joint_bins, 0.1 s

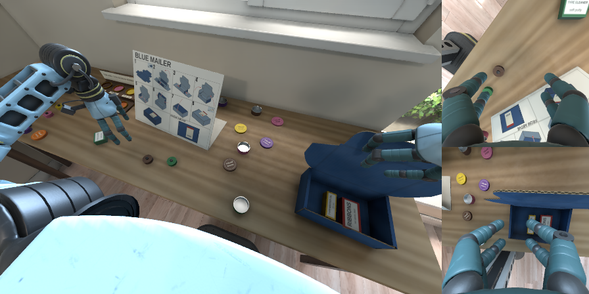R joints 131 79 -103 132 -72 88 -34, 380 -240 263, 26 17 -95, -1 -98 -17, 34, tips 19 -25 131, 19 25 131, -19 25 131, -19 -25 131. L joints 126 108 -113 117 -93 105 56, 324 471 149, 0 -2 -100, 71 70 -1, 90, tips 18 54 131, 19 -53 131, -19 -53 131, -19 53 131. Torso joints 586. Base. Head 20 55. Camera 119 25 535, 53 20 -82, 34 -94 0

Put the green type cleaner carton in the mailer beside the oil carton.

128 128 128 128 128 128 128 78 128 128 128 128 128 128 128 128 128 128 128 128 124 126 131 110 125 125 111 208 128 128 128 128 128 128 128 128 128 128 128 128 128 128 128 128 128 128
